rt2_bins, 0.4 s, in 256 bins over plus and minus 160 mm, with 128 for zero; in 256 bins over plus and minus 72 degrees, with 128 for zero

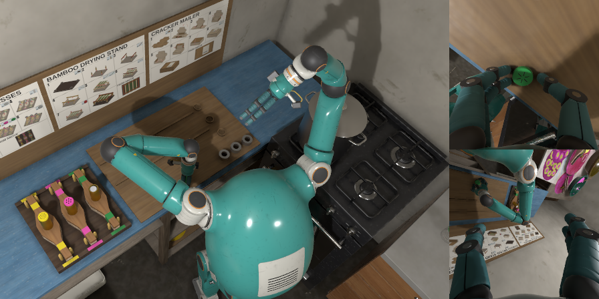R 181 37 636, 0 67 -75, -64 58 51, 126, tips 0 -75 146, 12 74 147, -12 74 147. L 329 150 27, -1 0 -100, 89 -46 -1, 43, tips 0 30 145, 12 -30 147, -12 -29 147. Base. Camera -459 524 1600, 46 -31 -83, -37 -92 13

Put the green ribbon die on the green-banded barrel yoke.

0 128 128 128 128 128 128 0 128 128 128 128 128 128 128 128 128 128 128 128 128 128 128 199 128 124 128 128 132 128 128 132 128 128 128 128
